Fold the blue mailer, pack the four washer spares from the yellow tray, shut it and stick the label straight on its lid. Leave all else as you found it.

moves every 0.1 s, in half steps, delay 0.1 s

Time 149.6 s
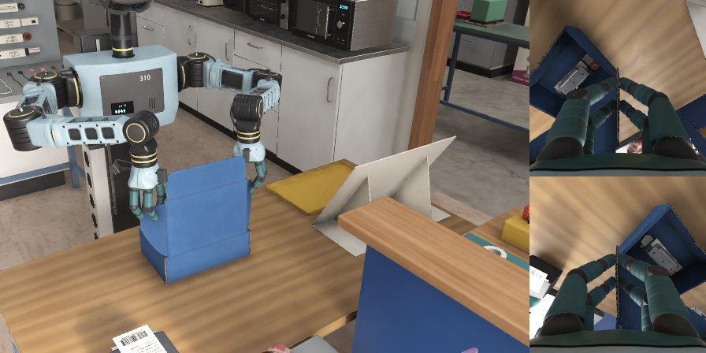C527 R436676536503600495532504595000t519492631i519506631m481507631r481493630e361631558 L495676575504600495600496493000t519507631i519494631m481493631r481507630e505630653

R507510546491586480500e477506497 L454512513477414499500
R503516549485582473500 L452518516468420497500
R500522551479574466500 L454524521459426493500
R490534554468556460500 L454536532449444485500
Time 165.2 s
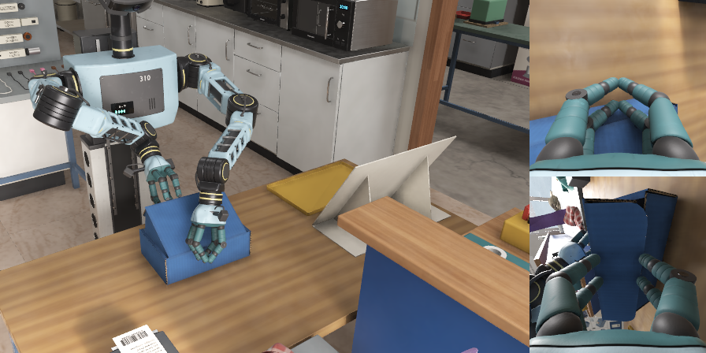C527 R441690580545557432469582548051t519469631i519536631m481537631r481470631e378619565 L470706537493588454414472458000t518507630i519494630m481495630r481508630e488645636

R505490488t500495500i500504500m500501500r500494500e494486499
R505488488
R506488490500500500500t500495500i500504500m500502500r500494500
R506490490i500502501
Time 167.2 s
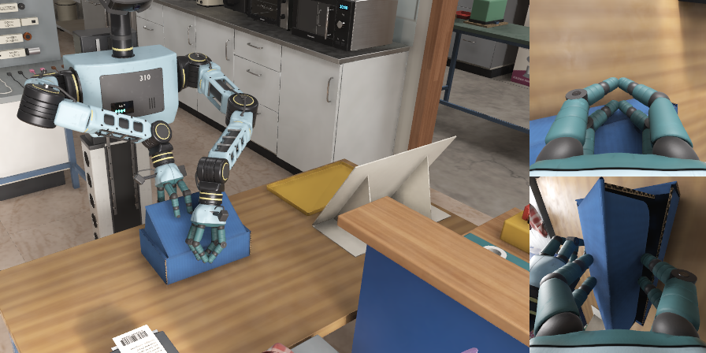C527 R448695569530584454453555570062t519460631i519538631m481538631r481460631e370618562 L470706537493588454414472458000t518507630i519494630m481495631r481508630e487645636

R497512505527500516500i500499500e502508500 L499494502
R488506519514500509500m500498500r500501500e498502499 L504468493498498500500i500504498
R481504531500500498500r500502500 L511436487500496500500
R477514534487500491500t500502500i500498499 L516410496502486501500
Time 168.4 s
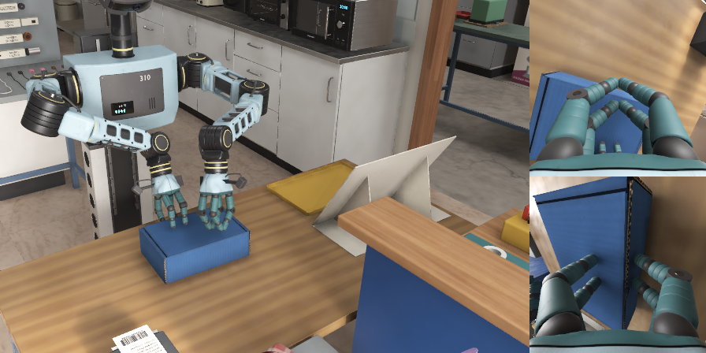C527 R444706575528587458452550572046t519467630i519529630m481528630r481467631e372622562 L477689549504593464448471419000t518507630i519494631m481495631r481508630e496635642

R499506502t500505500i500497500m500496500r500508499 L531492585523420517500e524488525
R499474502507500504500t500507500i500492499m500492499r500512499 L531492585525418517500e525484529
R498438500514500509500t500509499i500491498m500491498r500513498e482460500 L531492585525418517500e525488529
R498408500519500512500i500494499m500493499r500510499 L531494585525418517500
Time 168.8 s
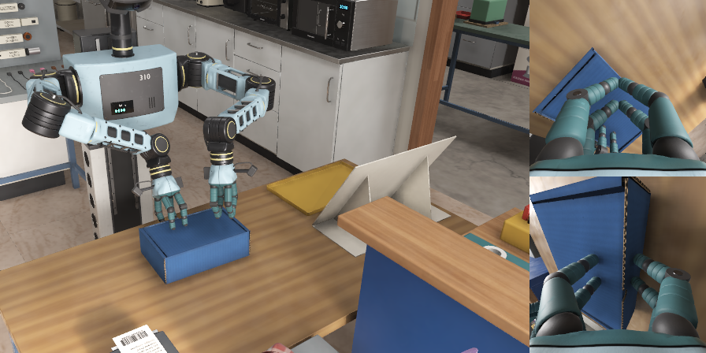C527 R444706575527587458452550572042t519469631i519527631m481526630r481469631e372623562 L481688562508597477489478403000t518507630i519494631m481495631r481508630e501633647

R499392502519500512500t500499501i500504501m500505501r500497501 L529490586523418517500
R499418504515500511500t500497501i500506502m500507502 L529492586523420519500
R499450504i500506501 L528492582523424517500m500504498
R500476502m500503500 L521494561517444512500r500496499
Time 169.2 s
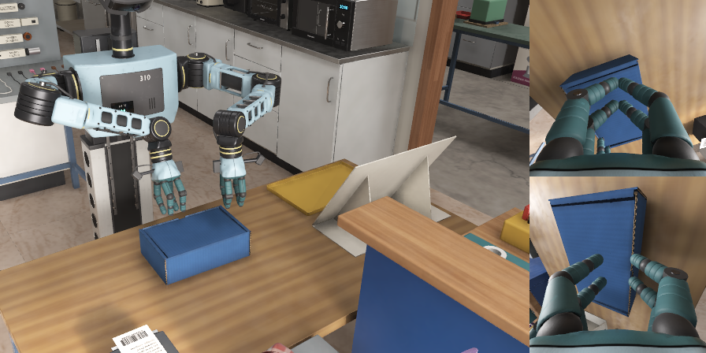C527 R444693576522592467450540577037t519473631i519526631m481526631r481474631e368615562 L486687575505600491532490406000t518507630i519494631m481495631r481508630e506632653

R500490500i500501500
hold
L499500506
hold
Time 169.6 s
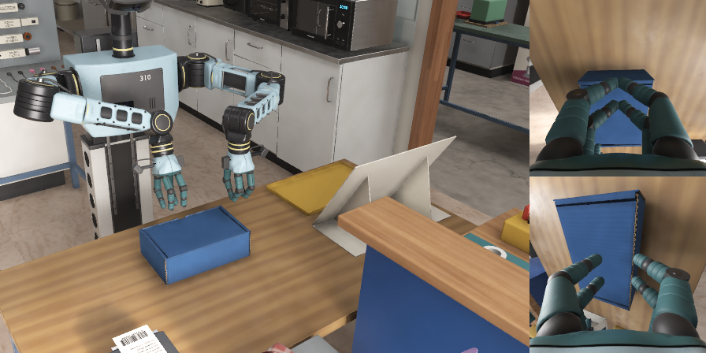C527 R444690576520593469449537577040t519472631i519528631m481528631r481472631e367614562 L489686583501600499554499416000t518507630i519494631m481495630r481508630e508633657

hold
R490472482498502499500t500505500i500495500m500496500r500505500 L498474484500510500500
R480448458495504497500 L499456463500520500500i500503498
R463448424491506496500t500505500i500495500m500495500r500505500 L500464432500536500500r500497498
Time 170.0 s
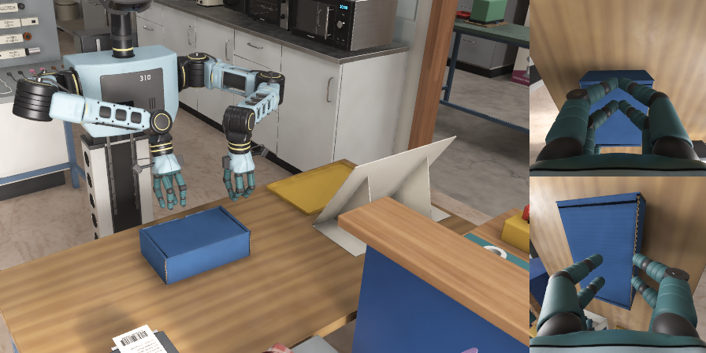C527 R443689574520593468449538577036t519474631i519526631m481527631r481474631e367614562 L489685582500600500553500415000t518507630i519494631m481495630r481508631e508632657

R451468397488508493500t500504500i500496500m500496500r500504500 L500488414500546500500
R444488380486510493500t500501500i500499500m500499500r500501500 L499502428500540500500
R443500372484510492500t500505499i500492498m500492499r500509498e418508493 Lr500497499
R440504370484510494500t500501500i500499500m500498500r500501500 L498502482
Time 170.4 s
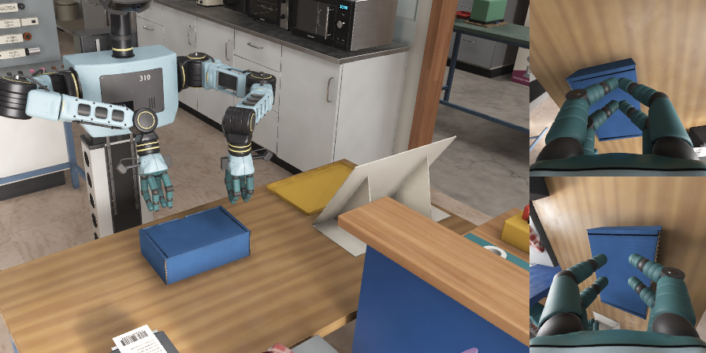C527 R437684559522590462454544577028t519478631i519522631m481523631r481478631e355612560 L489682570500600501534501406000t518507630i519494630m481495630r481508630e501631647

R441504372482510492500t500504499i500494499m500494499r500507499 Lm500503499
R441502372482512492500t500499501i500502501m500501501r500498501
R440504370482512492500
R440504368484512492500e448516504 L500500502
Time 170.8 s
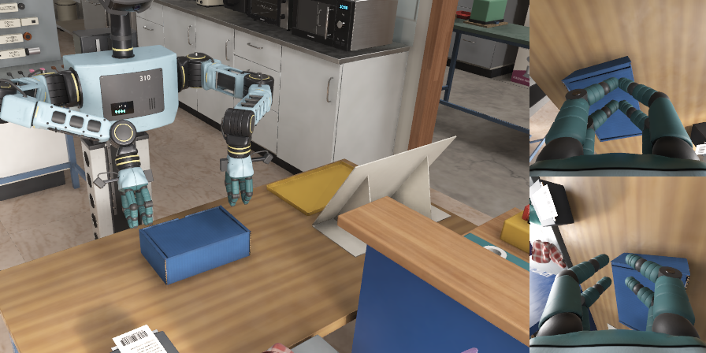C527 R428684538524585453460552575022t519481631i519519631m481519631r481482631e343614560 L489682569500600500531500405000t518507630i519494630m481495630r481508630e499631645

R440504368484510492500t500499500m500501500r500498500
R440504368482510492500
R440504370482510492500
R440504370482512494500
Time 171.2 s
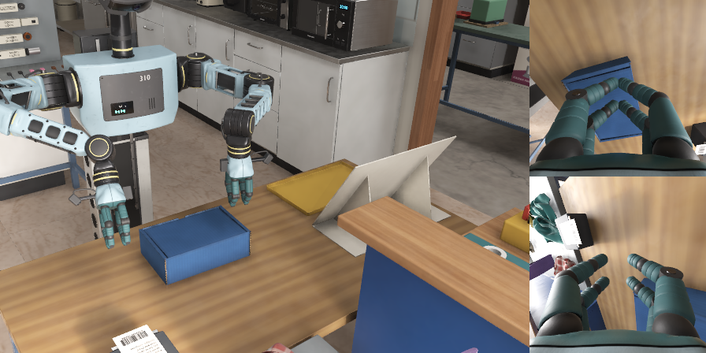C527 R419685517525580445467560573025t519479631i519521631m481520631r481480631e334617560 L489682569500600500531500405000t518507630i519494630m481495631r481508630e499631645

R442504370482512492500
R442504368482512492500e492516500
R443504376484510492500
R458502409
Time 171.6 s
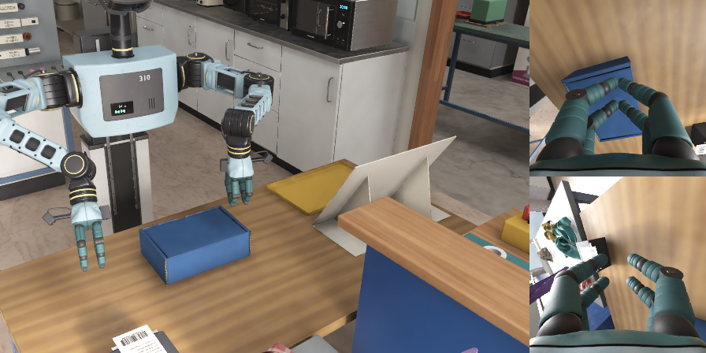C527 R410686497524574437474567569025t519479631i519521631m481521631r481479631e330621561 L489682569500600500531500405000t518507630i519494630m481495631r481508630e499631645

R475500448
R491498480496502499500 Lm500504498
hold
Li500504499r500496499
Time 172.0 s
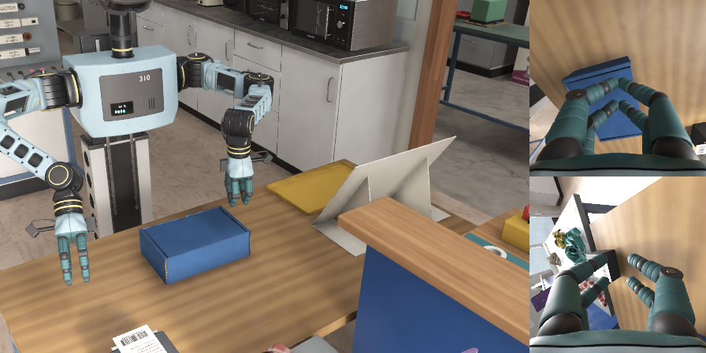C527 R406686487524571434476570567025t519479631i519521631m481521631r481479631e330622561 L489682569500600500531500405000t518507630i519494630m481495630r481508630e499631645

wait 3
R501496504 Li500504498
R503496505 L500498502
hold
hold
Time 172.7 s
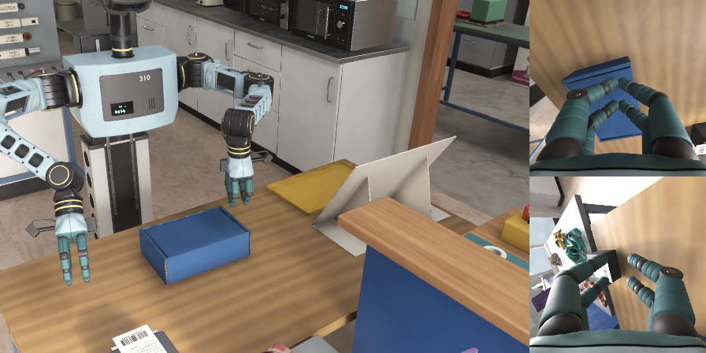C527 R406686487524571434476570567025t519479631i519521631m481521631r481479631e330622561 L489682569500600500531500405000t518507630i519494631m481495630r481508631e499631645

hold
Lr500497498
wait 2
Lm500503499r500497499 B500496505
B501486518
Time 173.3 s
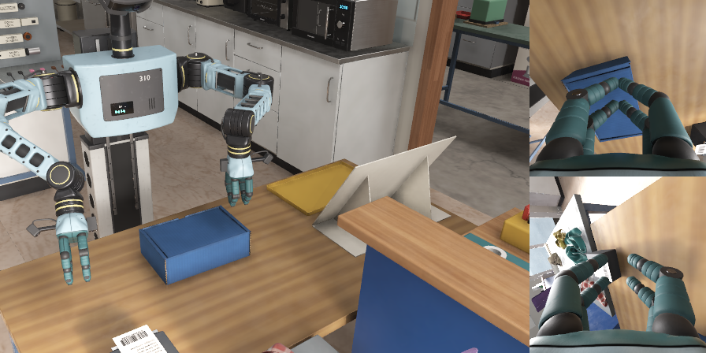C527 R406686488524571434476570567025t519479631i519521631m481521631r481479631e330622561 L489682569500600500531500405000t518507630i519494631m481495630r481508630e499631645

B502471535
B503459550
Li500503498 B503452559
B504451561
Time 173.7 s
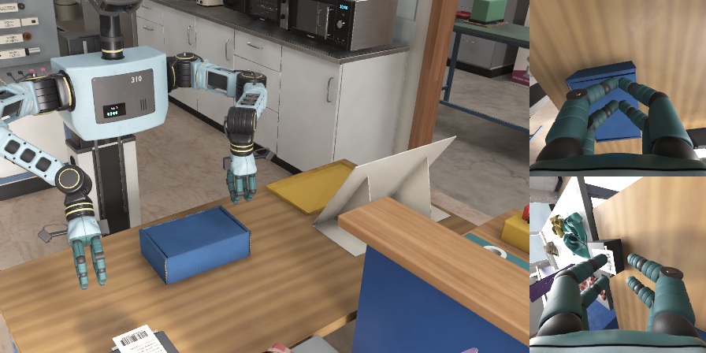C527 R417686483531571437469571564025t519479631i519521631m481521631r481479631e332622549 L490682573500600500542500409000t518507630i519494631m481495631r481508630e493631649

B503456555
B502466542
B501481524
hold
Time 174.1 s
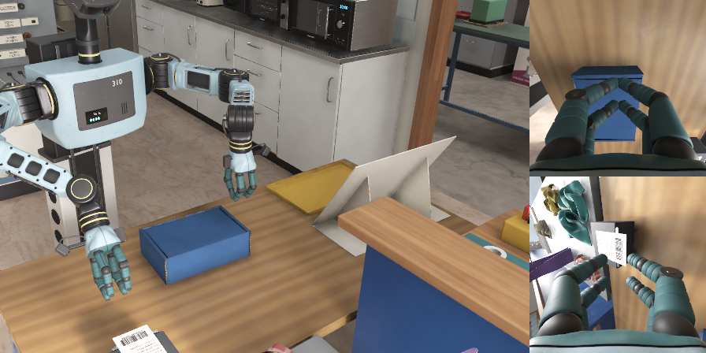C527 R430686477540571442460570559025t519479631i519521631m481521631r481479631e338622530 L490682577500600500555500416000t518507630i519494630m481495631r481508630e481631654

hold
L501500506
Lr500496499
hold
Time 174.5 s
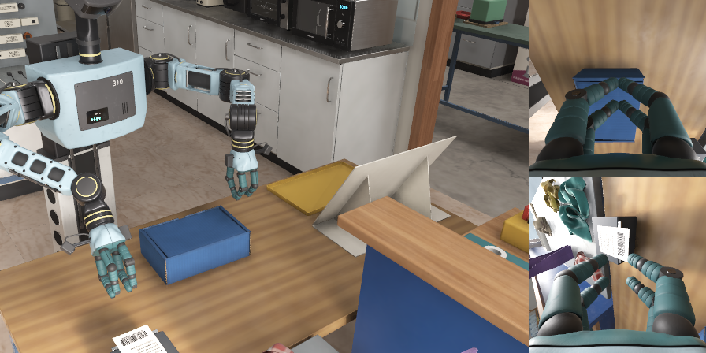C527 R432686479540571442460571558025t519479631i519521631m481521631r481479631e339622529 L491682579500600500555500416000t518507630i519494630m481495631r481508630e480631655

hold
Lm500504498
Li500504499
hold
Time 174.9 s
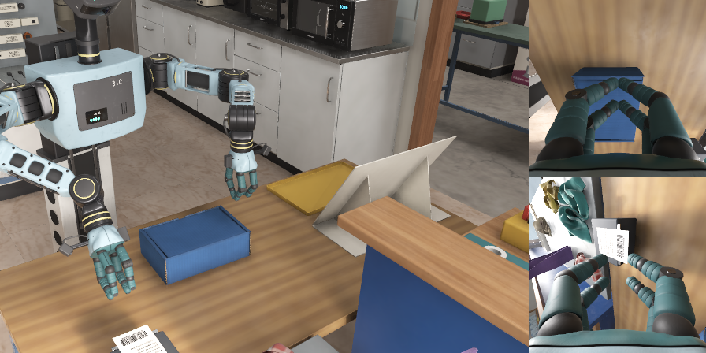C527 R431686478540571442460570558025t519479631i519521631m481521631r481479631e339622529 L490682578500600500555500416000t518507630i519494630m481495631r481508631e480631654

hold
hold
R505522488
R513546476
R520566464
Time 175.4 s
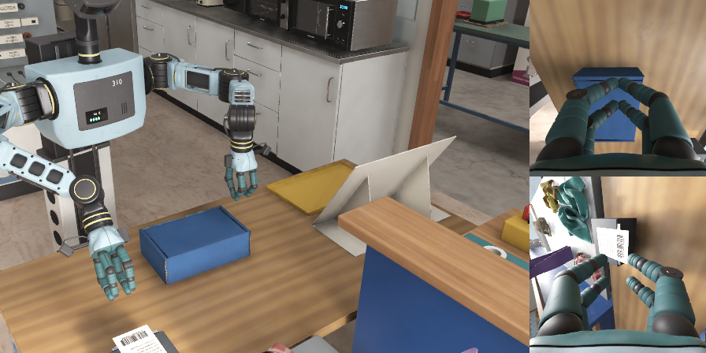C527 R432688477540571442460570558025t519479631i519521631m481521631r481479631e339622529 L490682578500600500555500416000t518507630i519494631m481495630r481508631e480631654

R523572459
R527572457
R527566457 Lr500497498
R526554461
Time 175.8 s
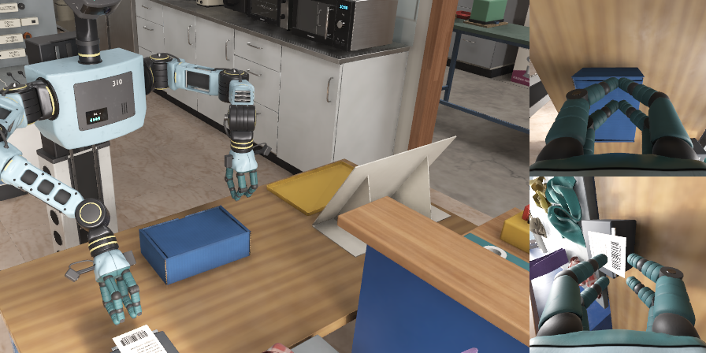C527 R436699470540571442459570559025t519479631i519521631m481521631r481479631e347627529 L491682578500600500555500416000t518507630i519494631m481495630r481508631e480631654

R522538470498498499500
R514522482
Lr500497499
hold
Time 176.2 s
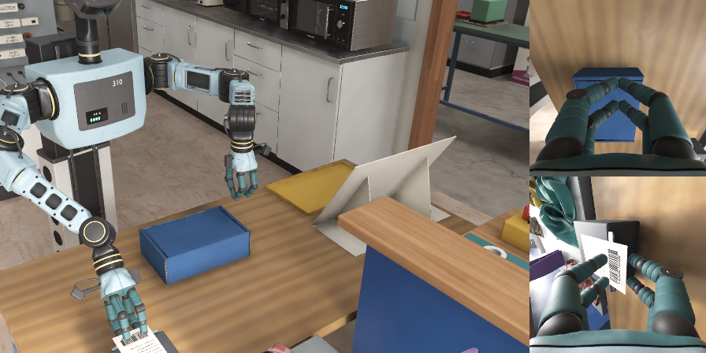C527 R439705465541571442459570558025t519479631i519521631m481521631r481479631e354632530 L491683578500600500555500416000t518507630i519494631m481495630r481508630e480631654

Rt500505500i500495500m500495500r500505500
hold
Rt500506500i500495500m500495500r500505500
Rt500506500i500495500m500495500r500505500
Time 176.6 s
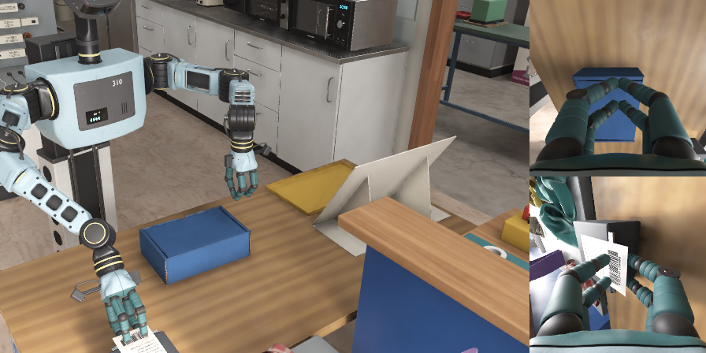C527 R439705465541571442459571558017t519484631i519517631m481517631r481483631e355633530 L491682578500600500555500416000t518507630i519494631m481495630r481508630e480631654

Rt500506500i500495500m500495500r500505500
Rt500506500i500495500m500495500r500505500
Rt500500499i500495500m500495500r500505500
Ri500495500m500495500r500505500
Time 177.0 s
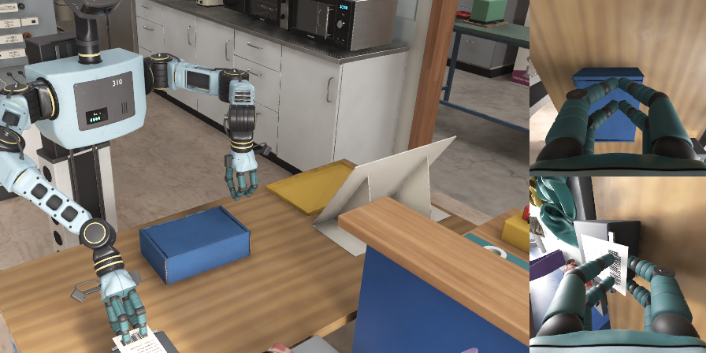C527 R439705465541571442459571558007t518489632i519512631m481512631r481488631e355633530 L491682578500600500555500416000t518507630i519494631m481495630r481508630e480631654

Rt500505499i500497499m500497499r500503499
Rt500509498i500494497m500494497r500507496
Rt500511496i500489494m500489494r500513493
R499500502i500488494m500488494r500513494
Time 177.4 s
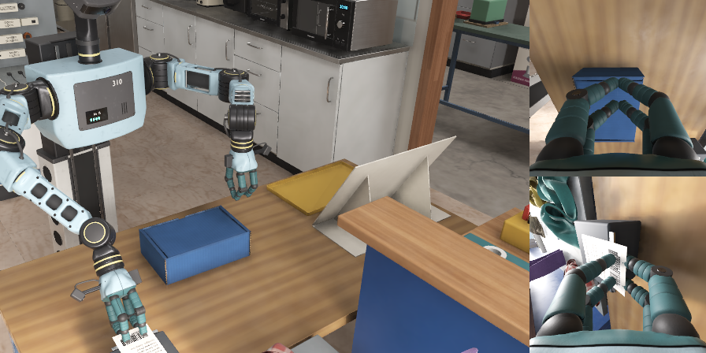C527 R439705465541570442460571558002t519491631i519509631m481509630r481490631e355633530 L491682578500600500555500416000t518507630i519494631m481495630r481508630e480631654

Ri500490495m500490495r500510495
Rm500492497r500510496
Ri500492497
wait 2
R497490503
R497476503e502484500 Le501500496
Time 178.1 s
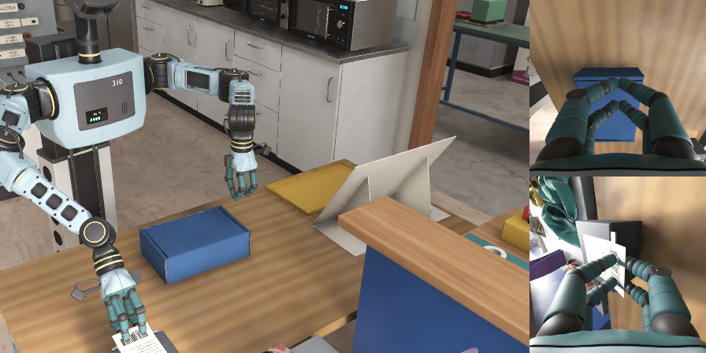C527 R439704465541570442460571557000t519491631i519507630m481507630r481492630e355633530 L491682578500600500555500416000t518507630i519494631m481495630r481508630e480631654

R497462503
R497448505
R495422505
R498396507i500494497
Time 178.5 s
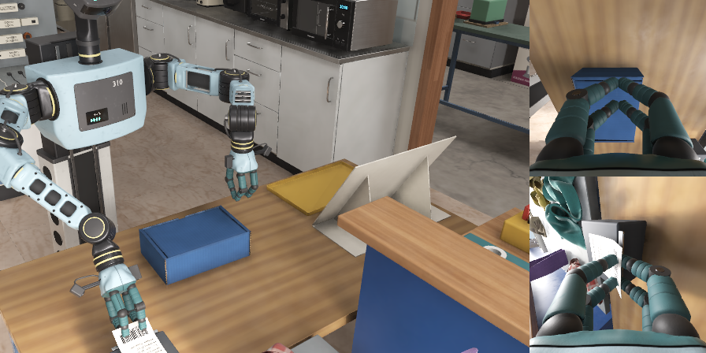C527 R439701465541571442459571558000t519494630i519506629m481506629r481493629e354630529 L491683578500600500555500416000t518507630i519494631m481495630r481508630e480631654

R499378504i500493497r500507497
R500374510t500507497
R503390536
R504414569e476456504
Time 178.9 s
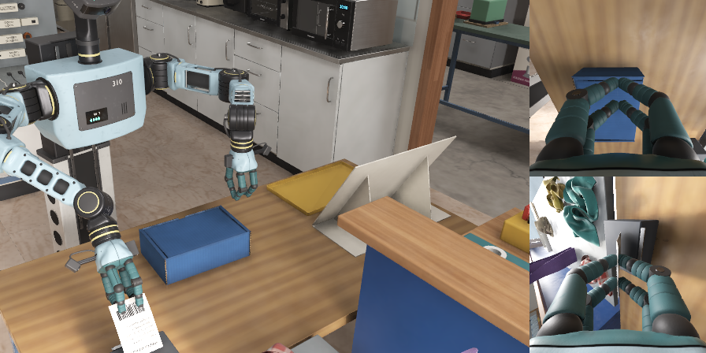C527 R439684465541570442460571558000t519494630i519506629m481506629r481493630e350623529 L491682578500600500555500416000t518507630i519494631m481495630r481508630e480631654

R505448599500502500500e481462505 Lt500499499
R508474619
R508494630
R510500635
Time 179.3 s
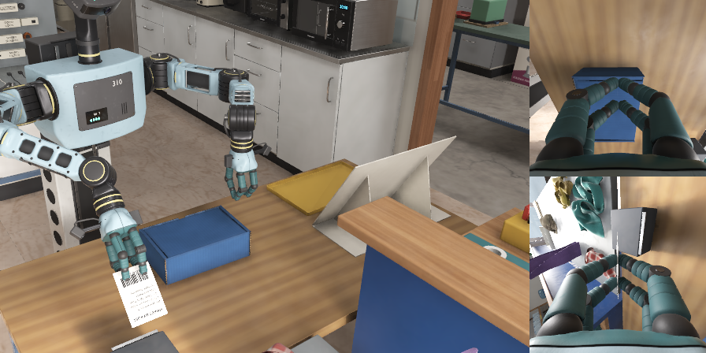C527 R440673477541570442460571558000t519494630i519506630m481506629r481493630e345617530 L490682578500600500555500416000t518508630i519494631m481495630r481508630e480631654

R508502636
R508504638e515484505 Lt500501501i500498501m500498501r500500501
R508504638
R508504638 Lr500499501
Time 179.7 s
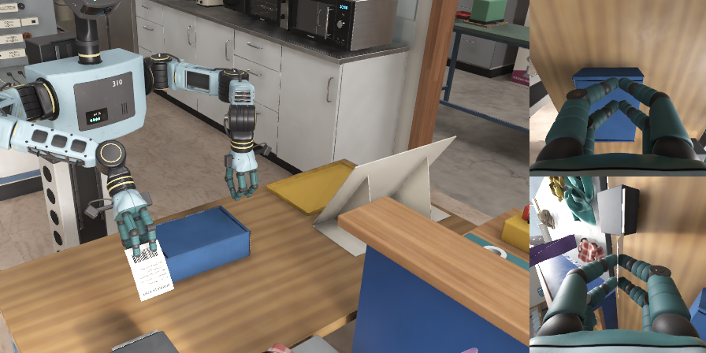C527 R441674498540570441460571558000t519494630i519506630m481506629r481493630e345615530 L491682578500600500555500416000t518508630i519494631m481495630r481509630e480631654

R508506638500502502500 Lt500498500i500501500m500501500r500497500
R508506638 Li500501500
R508506638e563484516 Lt500501500i500501499m500501499r500499499
R508506638 Lt500493496i500514493m500514493r500487493
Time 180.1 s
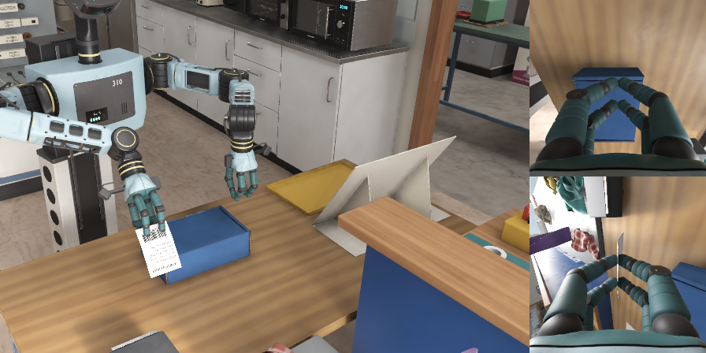C527 R442674518540570441460571558000t519494630i519506630m481506629r481493630e350613531 L491682578500600500555500416000t518508631i519493631m481493631r481508631e480631654

R508506638 Lt500485491i500525484m500525484r500475484
R508506638 Lt500483490i500526482m500527482r500473482
R508504636502502500500 Lt500490495i500516490m500517490r500483490
R508504636e587494539 Lt500498498i500506496m500507496r500493496
